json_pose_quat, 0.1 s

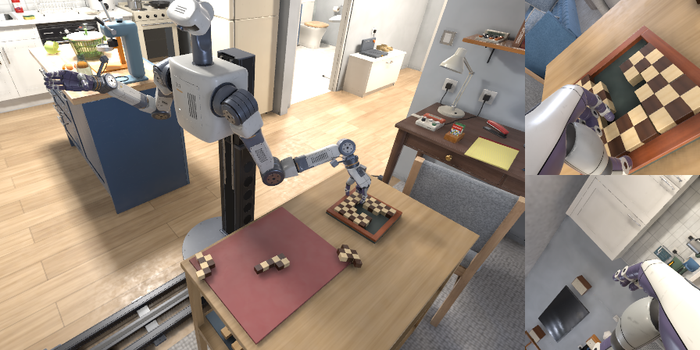R 434 -286 463, 45 88 15, 80 -47 37, 96, tips 15 -12 123, 21 106 124, 4 106 125, -13 107 122, -28 104 102. L -295 553 38, 0 0 -100, -1 -100 0, 34, tips 15 -13 125, 15 -81 126, 7 -43 70, -10 -41 61, -22 -40 55. Base. Camera 720 955 883, -59 -55 -60, -71 71 5
{"right": {"position": [0.434, -0.286, 0.463], "rotation": [0.263, -0.481, -0.440, -0.711], "gripper": 0.096, "thumb": [0.015, -0.012, 0.123], "index": [0.021, 0.106, 0.124], "middle": [0.004, 0.106, 0.125], "ring": [-0.013, 0.107, 0.122], "little": [-0.028, 0.104, 0.102]}, "left": {"position": [-0.295, 0.553, 0.038], "rotation": [0.001, 1.000, -0.003, 0.002], "gripper": 0.034, "thumb": [0.015, -0.013, 0.125], "index": [0.015, -0.081, 0.126], "middle": [0.007, -0.043, 0.070], "ring": [-0.010, -0.041, 0.061], "little": [-0.022, -0.040, 0.055]}, "base": [0.000, 0.000, 0.000]}

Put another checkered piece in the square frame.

{"left": {"gripper": 0.033, "thumb": [0.015, -0.014, 0.125], "index": [0.015, -0.080, 0.126], "middle": [0.007, -0.043, 0.074], "ring": [-0.010, -0.040, 0.066], "little": [-0.021, -0.039, 0.058]}}
